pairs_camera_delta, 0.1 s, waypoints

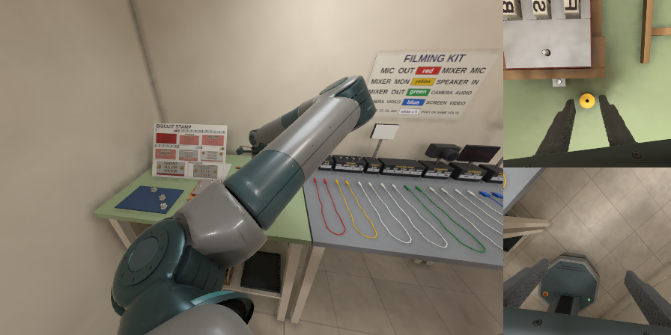R 446 206 188, 0 86 51, 50 44 -74, 128. L 33 104 794, 0 86 51, 3 -51 86, 40. Base. Head 60 31. Camera 532, 0 -86 -51

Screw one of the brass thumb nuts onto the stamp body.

R: position x=-1 y=+0 z=+0 rotation rx=+0.1 ry=+0.0 rz=+0.0 | L: position x=+1 y=+17 z=+11 rotation rx=-0.1 ry=+0.1 rz=-0.1 | base forward=+0 left=+0 turn_left=+0.0 | head pan=-0.6 tilt=+0.2
